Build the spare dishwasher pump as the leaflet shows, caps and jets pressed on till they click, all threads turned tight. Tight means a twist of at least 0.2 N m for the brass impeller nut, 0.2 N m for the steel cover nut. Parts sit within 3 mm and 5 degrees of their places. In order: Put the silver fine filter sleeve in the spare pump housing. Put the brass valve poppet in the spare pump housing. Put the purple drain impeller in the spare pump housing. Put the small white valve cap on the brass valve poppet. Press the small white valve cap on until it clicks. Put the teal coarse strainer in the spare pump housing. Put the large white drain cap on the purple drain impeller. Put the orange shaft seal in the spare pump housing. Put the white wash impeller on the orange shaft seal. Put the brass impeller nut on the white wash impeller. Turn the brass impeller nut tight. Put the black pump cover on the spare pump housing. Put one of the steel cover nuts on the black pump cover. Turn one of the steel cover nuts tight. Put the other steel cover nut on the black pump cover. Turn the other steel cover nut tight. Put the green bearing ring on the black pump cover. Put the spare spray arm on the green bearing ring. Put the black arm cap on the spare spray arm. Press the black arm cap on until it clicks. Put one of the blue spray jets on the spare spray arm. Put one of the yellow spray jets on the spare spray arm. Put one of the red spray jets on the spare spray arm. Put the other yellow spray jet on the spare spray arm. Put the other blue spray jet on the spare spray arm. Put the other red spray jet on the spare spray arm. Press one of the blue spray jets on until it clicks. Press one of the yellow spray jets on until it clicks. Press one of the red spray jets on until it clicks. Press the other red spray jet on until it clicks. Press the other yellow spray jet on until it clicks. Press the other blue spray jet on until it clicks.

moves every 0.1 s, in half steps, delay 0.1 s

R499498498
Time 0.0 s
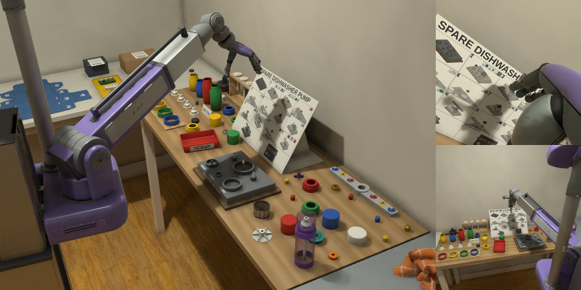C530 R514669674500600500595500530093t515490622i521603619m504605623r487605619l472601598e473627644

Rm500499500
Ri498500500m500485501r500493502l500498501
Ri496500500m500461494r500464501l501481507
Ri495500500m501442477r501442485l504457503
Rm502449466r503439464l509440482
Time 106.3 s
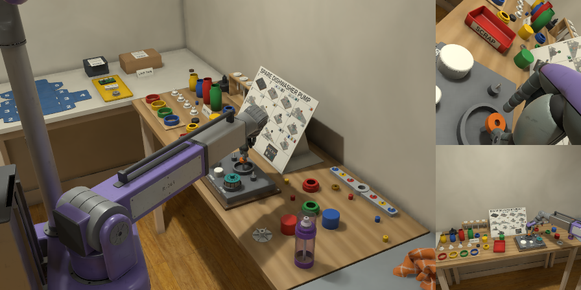C530 R511728623500600501480499598008t516527622i515565622m506536586r491532578l482533570e505677576

Rt499502501m500501501
Rt499500502i499505501r500500501
Rt500503501l500500501
hold
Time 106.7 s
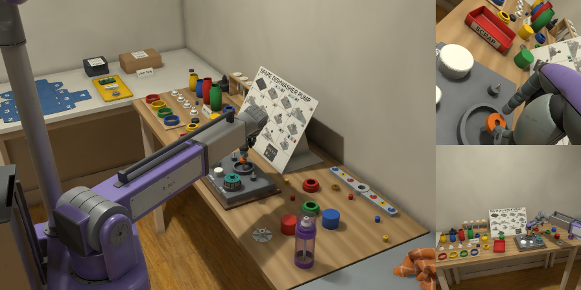C530 R511728623500600501480499598004t515531622i515564622m506537587r491532579l482532570e505677576

Ri500499500r500500499
hold
Ri500499500
Rt500504499i500497500
Rt501511496i501490498m500498497r500499496l501500497
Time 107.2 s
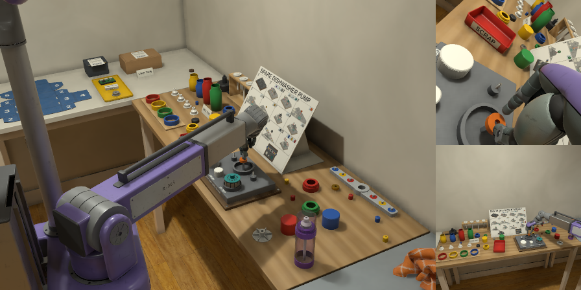C530 R511728623500600501480499598001t515534622i516563622m506537587r491532578l482532571e505677576

Rt500499500i500499500m500499500r500500499l500501500
Rt500496501
Rm500501501r500500501
hold
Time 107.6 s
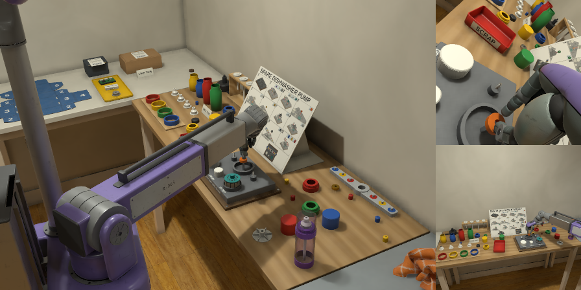C530 R511728623500600501480499598000t515534622i516561622m506536587r491531578l481533570e505677576

Rl501500501
R498502498
R498506498
R498510498
R500510498
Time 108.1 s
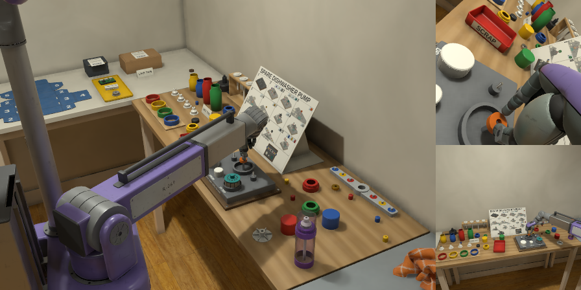C530 R511729623500600501480499598001t515533622i516562622m506536587r492531578l482532571e505678576

R500510498
R500510498
R500514498
R500516498
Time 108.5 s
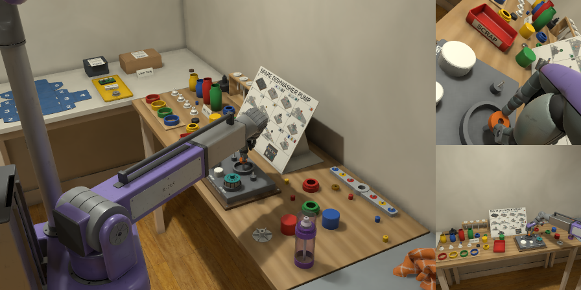C530 R511731623500600501480499598001t515533622i516562622m506536587r492531578l482532571e505680576

R500518498
R500522498
R500522498t499501500
R500522498
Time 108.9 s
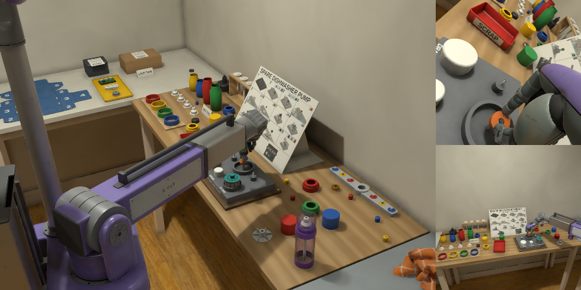C530 R511732623500600501480499598001t515533622i516562622m506536587r492531578l482532571e505681576

R500522498
R502522498t500501500
R502524498
R503524497t501501500i500499500
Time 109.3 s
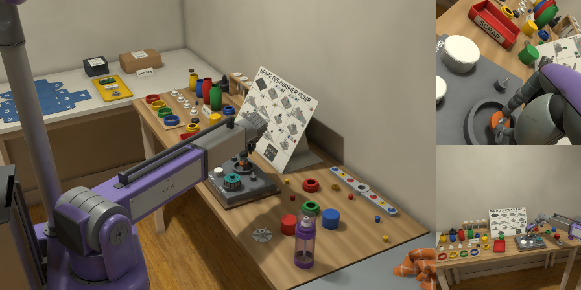C530 R511735623500600501480499598001t514533622i516562622m506536587r492531578l482532571e505683577

R501524496
R500522498
R500522498
R502522498
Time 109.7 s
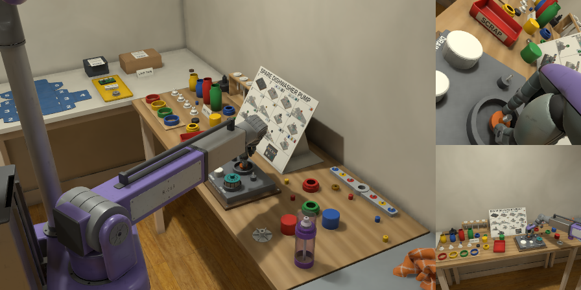C530 R511737623500600501480499598001t515534622i516562622m506536587r492531578l482532571e505685577

R502522498
R500522498
R500522498
R500522498i500498500
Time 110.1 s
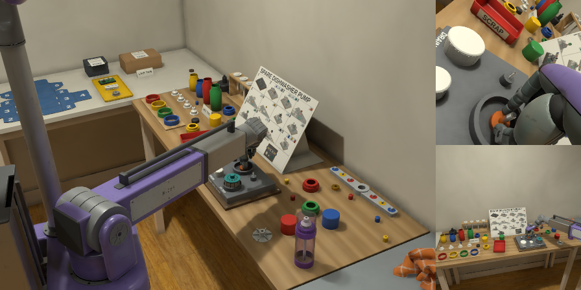C530 R511739623500600501480499598001t515533622i516562622m506536587r492531578l482532571e505687577

Rt501501501
hold
hold
R500510498t501500501
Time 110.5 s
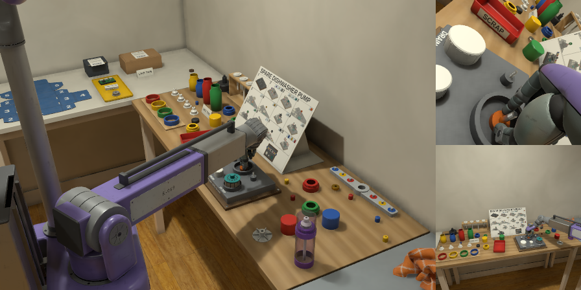C530 R511739623500600501480499598000t515534622i516562622m506536587r492531578l482532571e505687577

R500500498
R500492498t501499501
R500486498t501497501i500499500
R501484496500500500500t501494500i500505500
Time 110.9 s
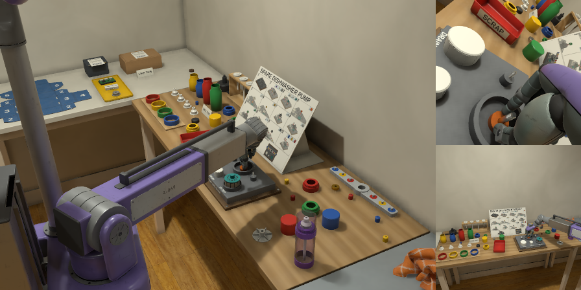C530 R511738623500600501480499598000t516533623i516561622m506536587r492531578l482532571e505686577

R501486496t500491500i499509501
Rt499493499
hold
hold
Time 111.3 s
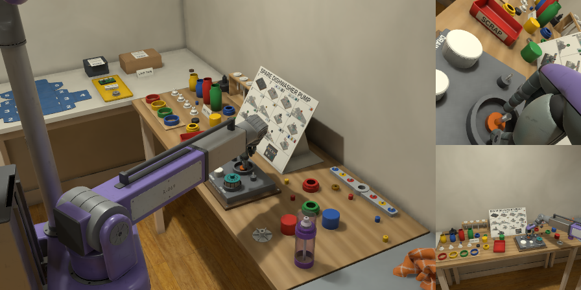C530 R511737623500600501480500598012t515525622i515569623m506537587r492531578l482532571e505684576

hold
hold
R511476496500498500500t500501500
R528460494500494500500
R565466486500486500500
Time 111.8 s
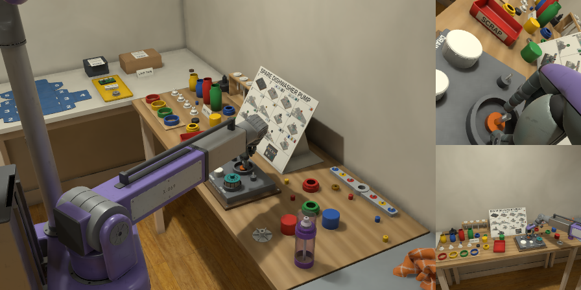C530 R513734623500600501479500598013t515525622i515569623m506537587r492531578l482532571e508681576

R596488477500478500500t500499500
R607506453500474500500t500499500
R595516427500472500500
R556520398500472500500
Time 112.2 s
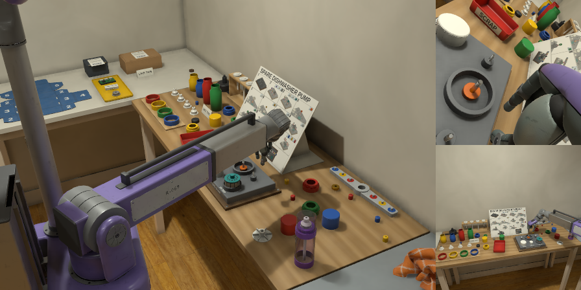C530 R531733616500600501464500593013t515525622i515569623m506537587r492531578l482532571e529681572

R520518377500472500500t500501500
R493516367498472500500
R479516366498470500500
R469514368498470500500
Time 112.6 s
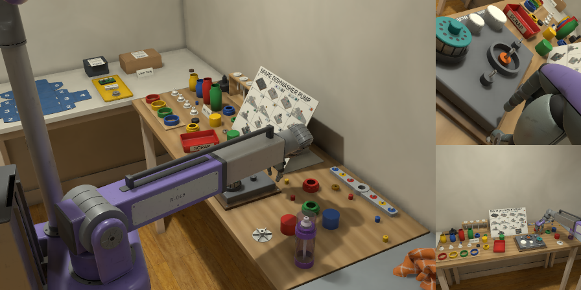C530 R535736592500600501446499584012t515525622i515569623m506537587r492531578l482532571e533685552

R462514368498472500500
R458512369498472500500
R458512371498472500500
R459512376498472502500
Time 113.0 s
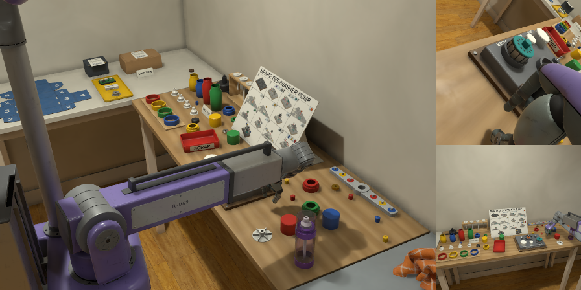C530 R528739566501600502430500572012t515526622i515569623m506537587r492531578l482532571e527687532

R461510391498476502500
R471508413498480502500
R477506437498486500500
R489502467
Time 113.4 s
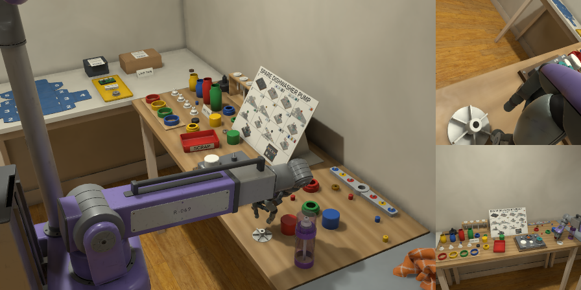C530 R521742545500600502420499560012t515526622i515569623m506537587r492531578l482532571e523688519

hold
R498500498498498502500
R498500500
hold
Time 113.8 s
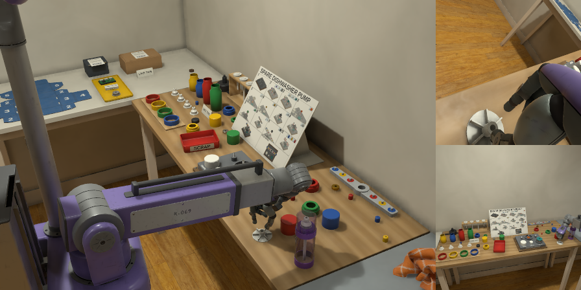C530 R520742543500600501418500558012t515526622i515569623m506537587r492531578l482532571e523689519

hold
hold
R500504498500494498500
R503516497500484498500
R505526497500480500500t500503500i500496500
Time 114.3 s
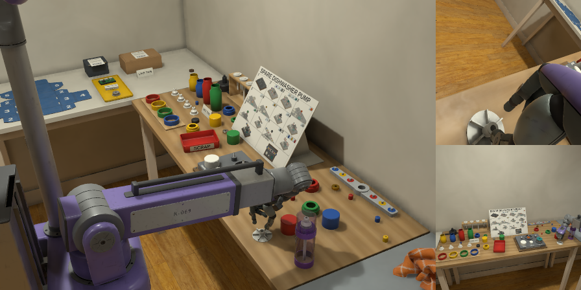C530 R520743543501600501417500556012t515526622i515569623m506537587r492531578l482532571e523690520

R505534497500486500500t500505500i500495499
R502528498500494500500i501495499
R500516498t500504500
Rt500504500i500501500
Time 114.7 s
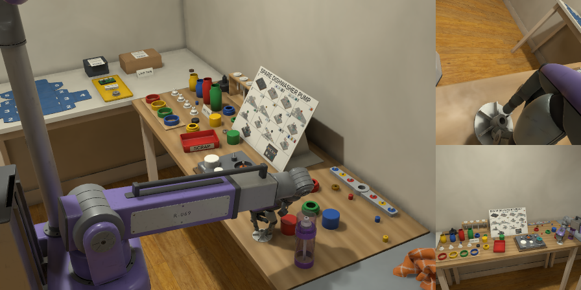C530 R521749543500600501412500548005t515530622i516564622m506537587r492531578l482532571e525695521

Rt500504500i499503501
Rt500504500
R498498498t500504500i500501500
Rt500504500i501496500
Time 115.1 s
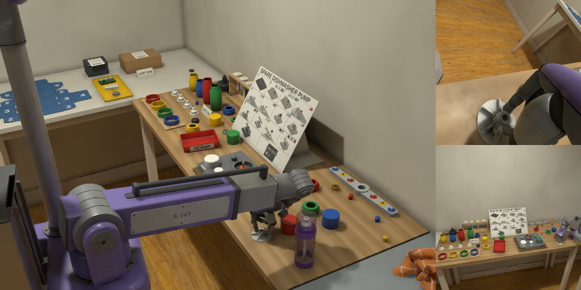C530 R521749543500600500412500548002t515535622i515567623m506537587r492531578l482532571e525695521

Rt500504500
Rt500500499i500502500
Rt500505498i500498500m500499499r500500498l501500499
Rt501509496i501492498m500498496r500499496l501499496
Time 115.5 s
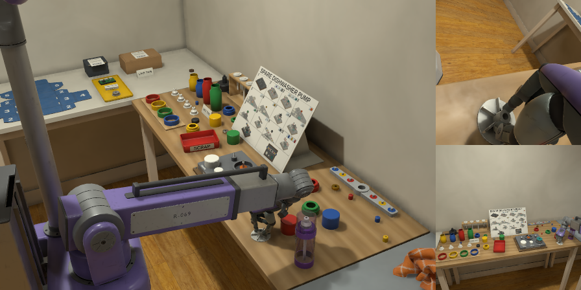C530 R521749543500600500412500548000t515536622i516567623m506537587r492531578l482532571e525695521

Rt501510496i501490498l502499496
Rt501510497i501489498m501498496r500499496l502499496
R500494498t501512496i501487497m501498496r500499496l502499496
R500474498t502517493i503481495m500498496r500499496l501499496
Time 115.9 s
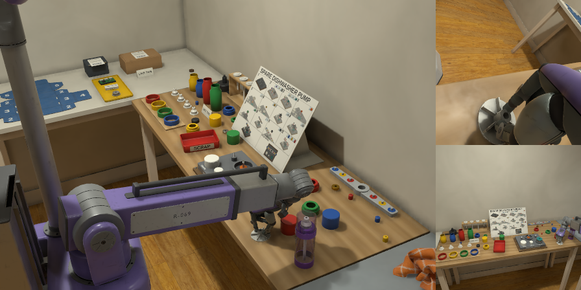C530 R521749543500600501412500548000t515538621i515565623m506534582r492530574l483531566e525694521

R498448502500502500500t502519492i503480495m500499496r500499496l501499496
R494422515503508497500m500499496r500499496l501499496
R494406536504516493500m500499496r500499496
R490410563504522493500t503520491m500499496r500499496l500500498
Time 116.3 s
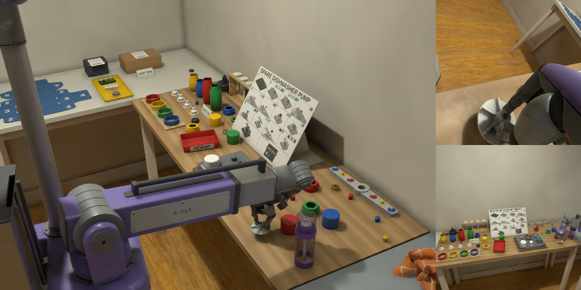C530 R521738545502600501414501551000t515537622i516563622m507533578r492529570l484530560e523682522

R488424590505524495500m500499496r500499496
R485442609507524497500m500499496r500500496l500501499
R485456618507524497500
R483468621509524498500m500500497r500500497l500501499
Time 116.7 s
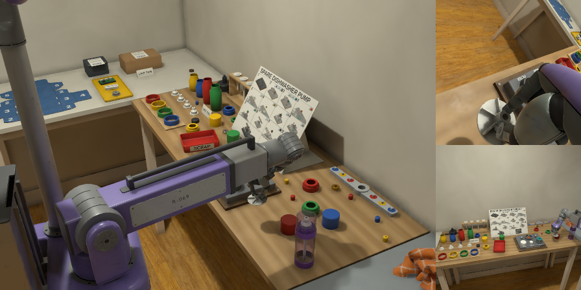C530 R519723564506600503424502565000t515537622i516563622m507532573r492528567l483530558e518672536

R485478622509522498500
R484488624506520499500
R486496626503516503500m500501498r500501498
R486506626501514506500
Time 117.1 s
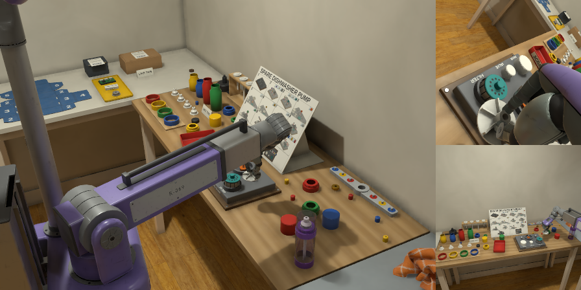C530 R516719589507600505434501575000t515537622i516563622m507532571r492528565l483531557e514670554

R486516624499514506500
R486522616499514504500
R487524602499512504500
R492524572499506506500
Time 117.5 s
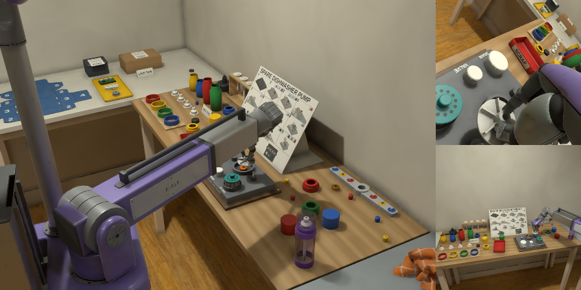C530 R513723614504600503441500581000t515537622i516563622m507533570r492529564l483531557e513673575

R496526546497500505500
R498518520
hold
R498498500
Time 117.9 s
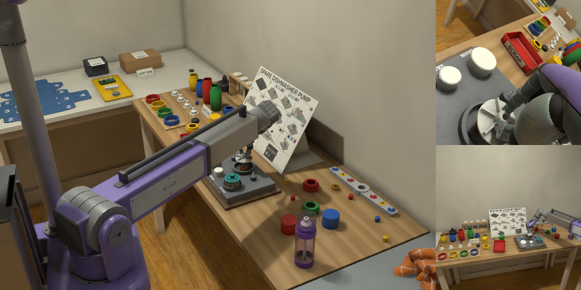C530 R512727622501600501442500581000t515537622i516563622m507533570r492529564l483531557e515676582

hold
hold
hold
hold
R498502498
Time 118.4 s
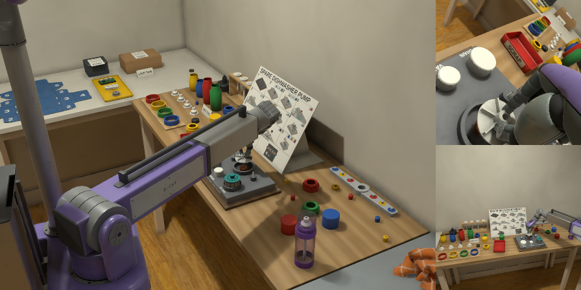C530 R512727623501600501442500582000t515537622i516563622m507533570r492529564l483531557e514676582

R498506500498500502500
R498508500
R498510498
R498510498
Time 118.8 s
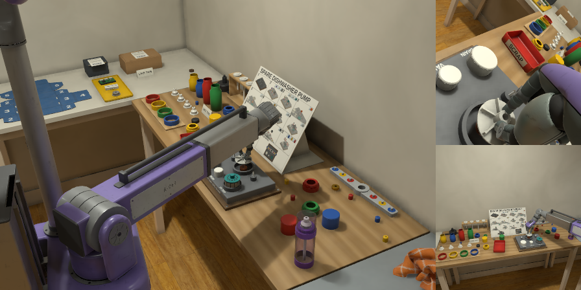C530 R512729623500600500442500582000t515537622i516563622m507533570r492529564l483531557e515678583

R498510498
R498510498
R498510498
R500508498
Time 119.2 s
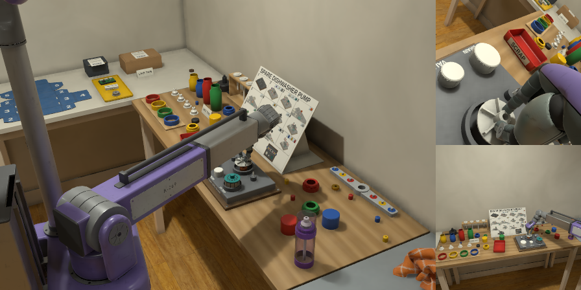C530 R512732623500600500442500582000t515537622i516563622m507533570r492529564l483531557e515680583

R500508498
R500510498
R498510498
R498508498
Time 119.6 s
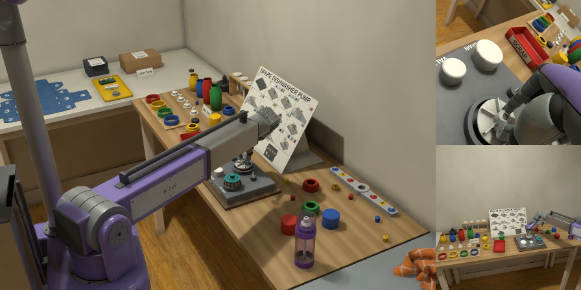C530 R512734623500600500442500582000t515537622i516563622m507533570r492529564l483531557e515682583

R498508498
R500510498
R500510498
hold
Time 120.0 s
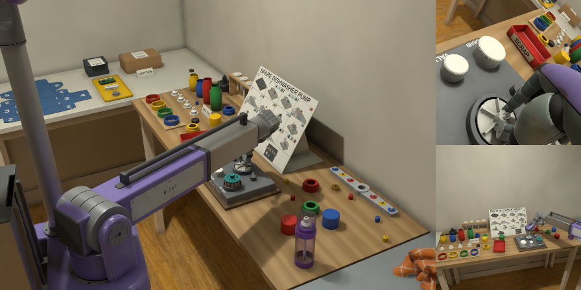C530 R512737623500600500442500582000t515537622i516563622m507533570r492529564l483531557e515684583

hold
R498500498
hold
hold
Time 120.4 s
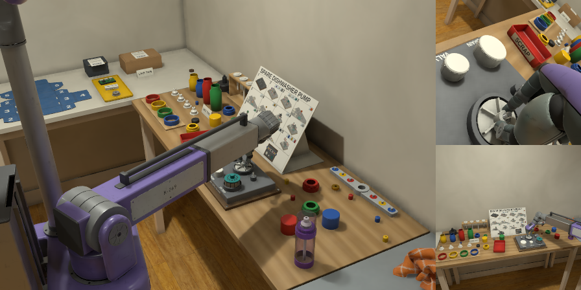C530 R512737623500600500442500582000t515537622i516563622m507533570r492529564l483531557e515684583

Rt502511496i501491498
R500498498t500501500i500501500r500500499
Rt500499500r500500499
Rr499500500
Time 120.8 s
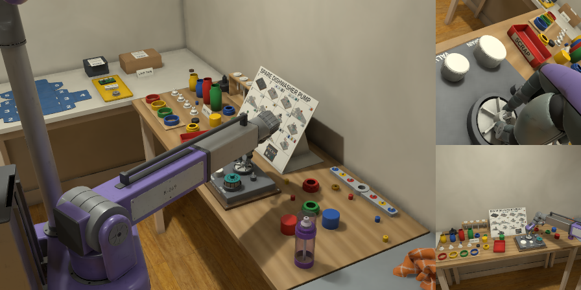C530 R512737623500600500442500582000t515536622i515565623m507533570r493529564l483531557e515684583

Rt500499499i499500500r499500500
Ri500501500r500500499
Rt500495500i499505501m500500501r500500501l500500501
Rt500491500i500507500m500502505r500500505l500500502
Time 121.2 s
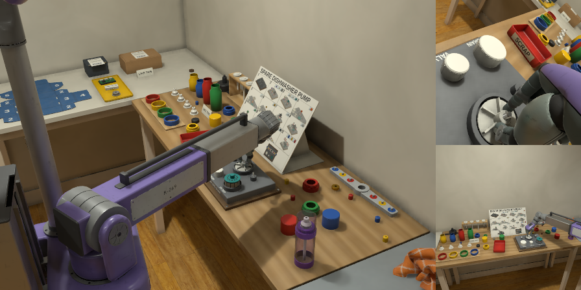C530 R512737623500600500442500582001t515534622i515566623m507533570r492529565l483531557e515684583

Ri500507500m500501510r499501510l500500509
Ri500502500m500502512l500500506
Ri500499500m500501507r499502507l500501509
R501484496t500498500i500499500m500502505r500502504l500502507
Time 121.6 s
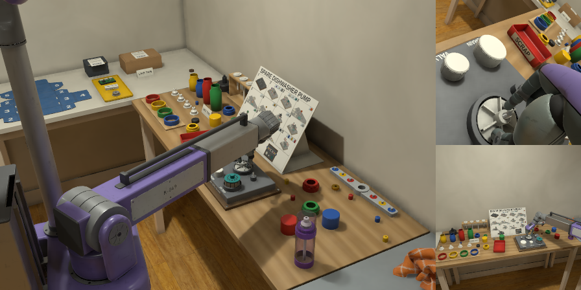C530 R512737623500600500442500582011t515526622i515571623m507535582r491530575l483531565e515684583

R503458495t500495500i500503500m500501503r500501503
R523442491500510500500i500503500m499501504
R555444482502526500500i500502500
R588458473502540500500m500501502
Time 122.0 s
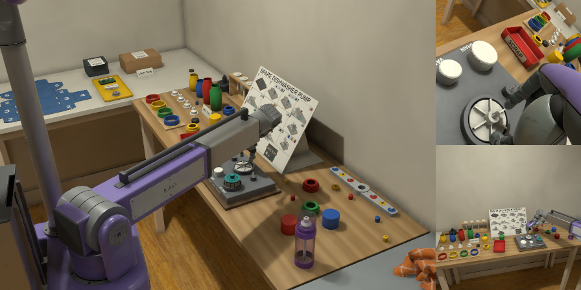C530 R517728621500600500449500586018t515522622i515573623m506536586r491531578l482532569e518677580

R613474464500550500500l500500501
R626488461500554500500
R630496460500554500500
R630498462500554498500l500500501
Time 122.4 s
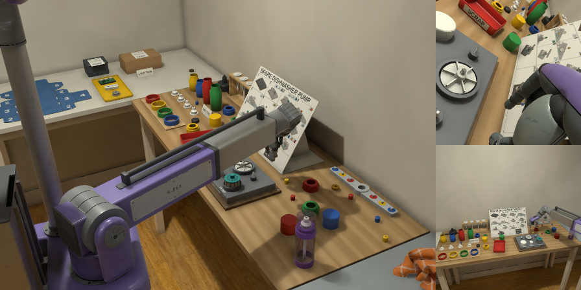C530 R542724614499600500482500598018t515521622i515574623m507536587r491531578l482532570e532674570

R630498462500556498500
R630500460500556498500
R630500460500554498500
R626510461500554498500
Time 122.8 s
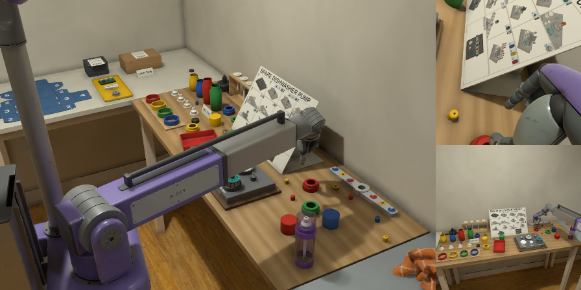C530 R568724606499600501521500598018t515521622i515574623m507537587r491531578l482532570e546674563

R621526462500554498500
R604548466500552498500
R570566479498542498500
R535570490498528498500
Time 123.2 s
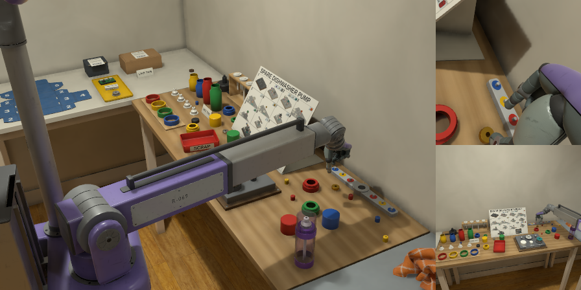C530 R589733600499600501553500585018t515521622i515574623m507537587r491531578l482532570e557682560

R512566494498514498500
R501546496
hold
hold
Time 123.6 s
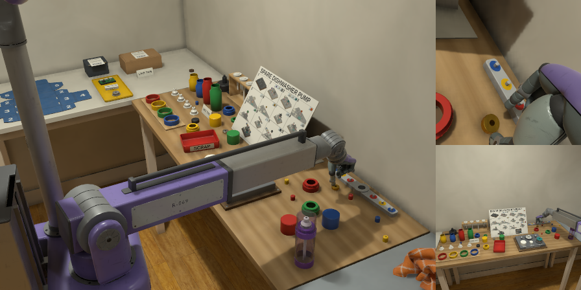C530 R591743600500600500558500582018t515521622i515574623m507537587r491531578l482532570e557690561

hold
R498498498
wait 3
R498506500
R499522504
R499532504t500503500i500493499
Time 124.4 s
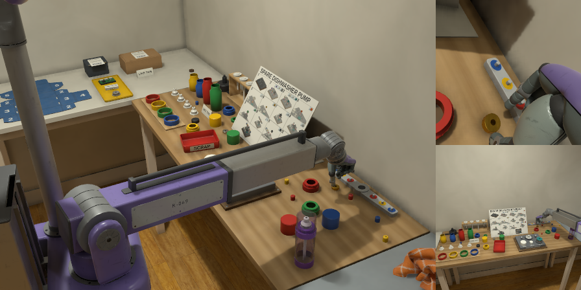C530 R591744600500600500558500582018t515521622i515574623m507537587r491531578l482532570e557692561

R500534502t500504500i500492499
R500524500t500504500
Rt500504500i500499500
R498500498t500503500
